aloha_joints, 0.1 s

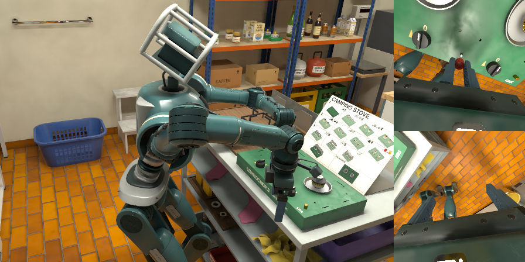R joints -23 130 23 115 -58 71 -144, 389 -304 1036, 0 0 -100, 0 -100 0, 110. L joints 80 24 -78 102 83 -100 117, 426 56 946, 0 1 -100, 65 -76 -1, 19. Torso joints 373. Base. Camera 232 -1126 1662, -9 89 -45, 99 12 4
[1.404, 0.422, -1.356, 1.781, 1.453, -1.751, 2.039, 0.17, -0.398, 2.277, 0.407, 2.014, -1.006, 1.238, -2.509, 1.00, 0.373, 0.000, 0.000, 0.000]

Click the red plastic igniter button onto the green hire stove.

[1.370, 0.416, -1.378, 1.772, 1.411, -1.712, 2.012, 0.00, -0.398, 2.276, 0.407, 2.014, -1.005, 1.238, -2.510, 1.00, 0.373, 0.000, 0.000, 0.000]
